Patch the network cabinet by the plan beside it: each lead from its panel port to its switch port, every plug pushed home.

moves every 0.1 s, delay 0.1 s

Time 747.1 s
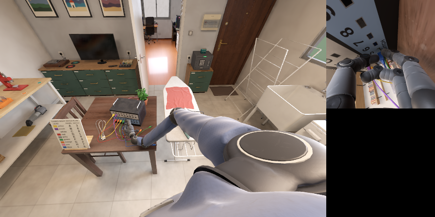C543 R402730439444512582463585462000t500485666i515510675m485475619e524636378

Rt500505501
Rt500508499
Rt500511498
Rt500512495
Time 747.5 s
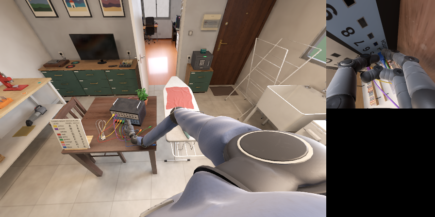C543 R402730439444513582464585462000t500487668i515511675m485475619e524636378

Rt500512494
Rt500509495
R499498501501500498500
R498497502502500495500
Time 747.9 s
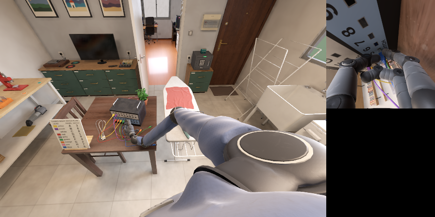C543 R401730439444513582465586463000t500488668i515513676m485475619e524636378

R499498503503500498500
R501498503505501505500
R501498503504501504500
R499498503502500496500
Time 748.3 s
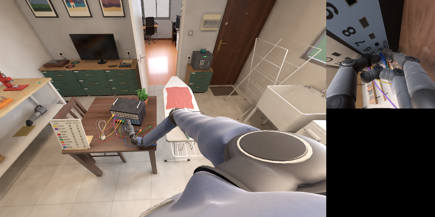C543 R402730440445508583463587467000t500489667i515514676m485475619e522638376

R498496503501500496500
R500497504502500503500
R501498504502500505500
R500497504501500501500
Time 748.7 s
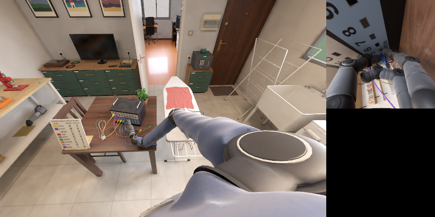C543 R402730440444507583463587468000t500490666i515514676m485475619e522639375

R498496503
R498496503500501499500
hold
hold
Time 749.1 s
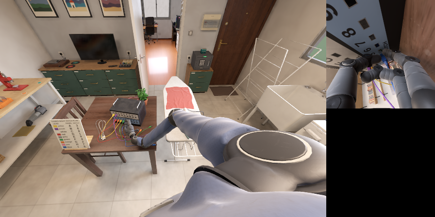C543 R401730440445508583464588468000t500491666i515514676m485475619e522638376

R499497503501500500500
hold
hold
R499497500
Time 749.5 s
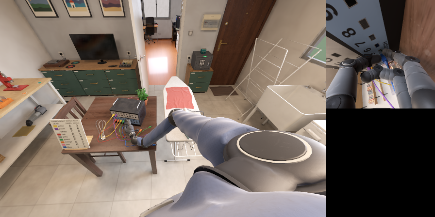C543 R402730441445508583464588468000t500491666i515514676m485475619e522638376

R499497498
R498498496
R498498495
R499498495
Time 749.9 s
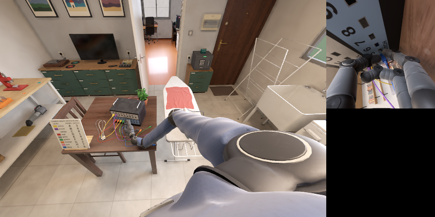C543 R401730439445508583464588468000t500490667i515514676m485475619e521639375

R500498496
hold
hold
hold
R500499498498504502500
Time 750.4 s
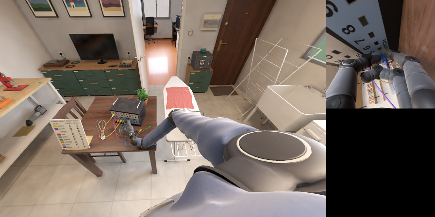C543 R401730439445508583464588468000t500490667i515514676m485475619e521639375

R501498497495509504500
R501498496494511505500
R502498497495511505500e493507492
R502498498497507503500
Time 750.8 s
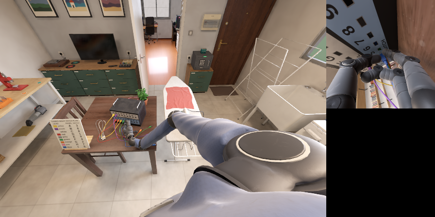C543 R402730438455511588456583467000t500490667i515514676m485475619e520642372

R500497499499503502500
hold
R499498498500501500500
R500498499
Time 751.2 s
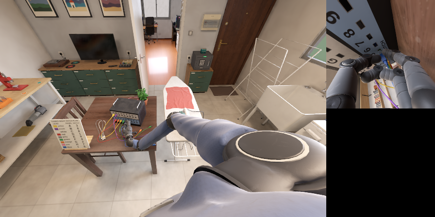C543 R402730438458512590452582467000t500490667i515514676m485475619e519642372

hold
hold
hold
R499498500500499500500
R499499502499499501500
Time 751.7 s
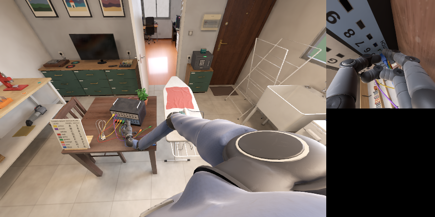C543 R402730438459512590452582468000t500490667i515514676m485475619e519642372

R499499502
R499499501
R500498500
R501497499
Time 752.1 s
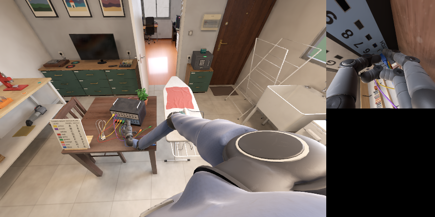C543 R402730440458512590452581466000t500490667i515514676m485475619e519642372

R502498499
hold
hold
R499499499
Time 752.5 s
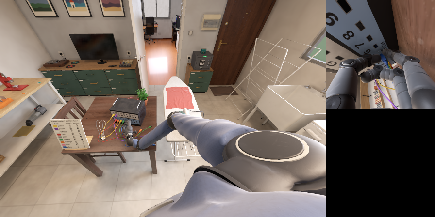C543 R402730440458512590452581466000t500490667i515514676m485475619e520642372

R498498500
hold
R500497500500500498500
R501497499500500497500
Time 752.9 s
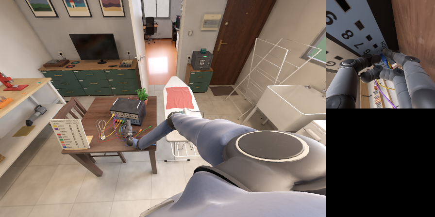C543 R402730440458513590452581466000t500490667i515514676m485475619e520642373

R502497499500500499500
R502499499501500502500
R501500500501500504500
R499499500501500504500
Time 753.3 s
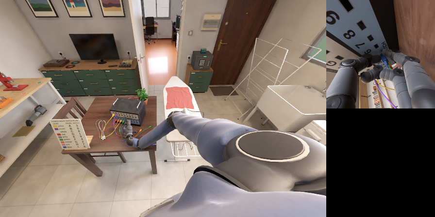C543 R403730440458512590452581467000t500494665i515506673m485475619e520642372

R499498500500500501500t500493504
R499498499500500498500
hold
R500498499500500499500i500494497
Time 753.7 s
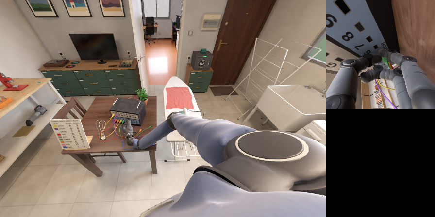C543 R402730441458512590452581467000t500489667i515502672m485475619e520642372

hold
Ri500495497
Ri500495497
Ri500495497
R500495498
R499480489
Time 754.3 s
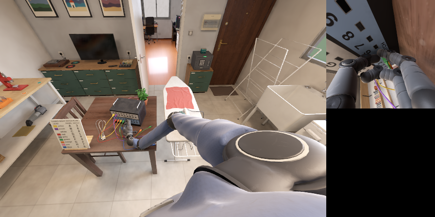C543 R402730441458512590452581466000t500488668i515500671m485475619e520642373

R500467478498499499500e512478519
R506467475491496498500e532466530
R513473476484493497500e549457536
R518481479481493496500e560459532
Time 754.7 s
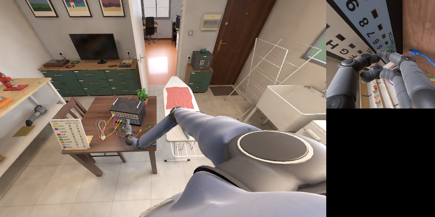C543 R405720433455521587455579458000t500487668i515499671m485475619e532629384

R518490483480493496500e563471520
R518497487480492496500e565481510
R518498490480492496500
R518499490479493495500
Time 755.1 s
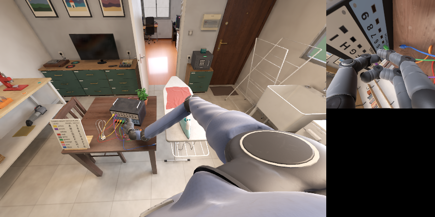C543 R411717426449546573464566434000t500487668i515499671m485475619e555619390

R519500489479494495500
R521500488478494495500e531482504
R522501487477494494500e517467513
R525501487476495492500e510465514
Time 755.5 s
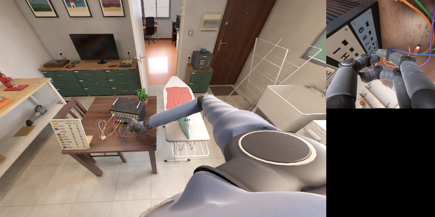C543 R419718421448567553473546415000t500487668i515499671m485475619e569611392

R531503484473497491500e510474509
R537504480472498489500e509480506
R542505478472500488500e505482506
R543506476473501487500
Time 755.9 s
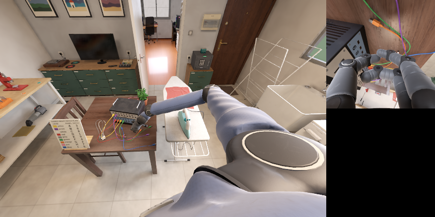C543 R433720414456587523481516403000t500487668i515499671m485475619e574602394

R545507475475503485500
R546507473477504484500e493489505
R545507473480504483500e487487507
R546508473482504481500e484492506
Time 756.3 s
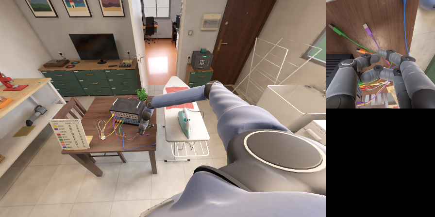C543 R452724403473596494476488404000t500487668i515499671m485475619e573597396

R545509472484504480500e480498505
R541510475487503481500
R532515480492502486500
R521518486495501492500
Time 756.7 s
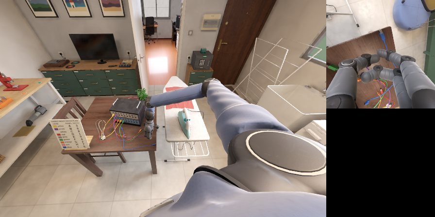C543 R470728392497597476467476409000t500487668i515499671m485475619e569597397

R512513491498500496500
R504505497
hold
R500499499500500499500
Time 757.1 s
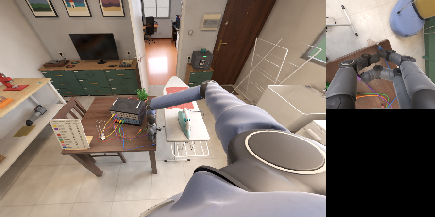C543 R475733390501596473465475410000t500487668i515499671m485475619e568599396

hold
hold
Rt500492501i500515507
Ri500517508
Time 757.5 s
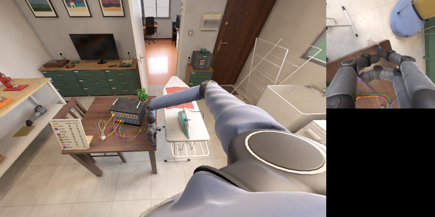C543 R475733390502596473465476410000t500487668i515499671m485475619e568599396

hold
Rt500498500
hold
hold
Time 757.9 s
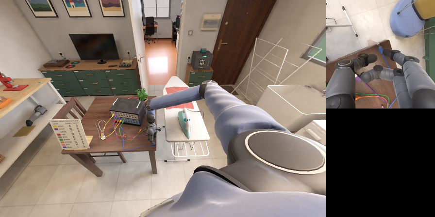C543 R475733390502596473465476410000t500480669i515516678m485475619e567599396

Ri500501500
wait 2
R498509492500498500500
R498519487500496500500
R498519490
R499512496
